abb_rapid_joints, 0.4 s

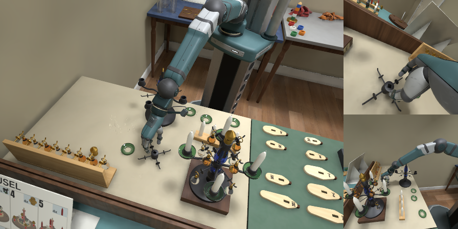R joints -12 68 57 17 13, 799 179 71, 0 14 -99, 100 3 0, 28, tips 15 17 124, 16 76 126, 6 44 74. Torso joints 651. Base. Camera 1136 527 785, -53 -43 -73, -69 72 8
MoveAbsJ [-11.9,68.0,57.0,17.3,12.8], vmax, fine, tool0;
g_MoveTo 27.7;
Set_thumb [15.3,17.2,124.2];
Set_index [15.6,76.0,125.7];
Set_middle [6.3,43.8,74.3];
Set_torso [651.5];
Set_base [0.0,0.0,0.0];

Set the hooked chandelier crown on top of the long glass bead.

MoveAbsJ [-12.6,72.4,54.7,15.0,11.2], vmax, fine, tool0;
g_MoveTo 27.9;
Set_thumb [15.4,16.9,124.2];
Set_index [15.6,76.2,125.7];
Set_middle [6.3,43.8,74.4];
Set_base [-0.1,0.0,0.0];
